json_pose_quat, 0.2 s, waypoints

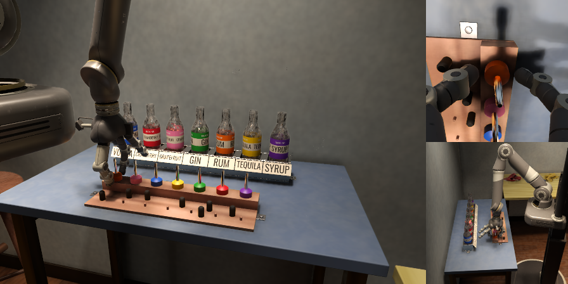R 391 112 54, 4 1 -100, 95 30 5, 45, tips 0 -35 176, 30 125 157, 0 33 178, -30 125 157. Camera -139 -516 406, 82 48 -31, 51 -86 1
{"arm": {"position": [0.391, 0.112, 0.054], "rotation": [0.015, 0.593, 0.805, 0.017], "gripper": 0.045, "thumb": [0.000, -0.035, 0.176], "index": [0.030, 0.125, 0.157], "middle": [0.000, 0.033, 0.178], "ring": [-0.030, 0.125, 0.157]}}

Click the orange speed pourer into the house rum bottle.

{"arm": {"gripper": 0.023, "thumb": [0.000, -0.024, 0.176], "middle": [0.000, 0.021, 0.178]}}
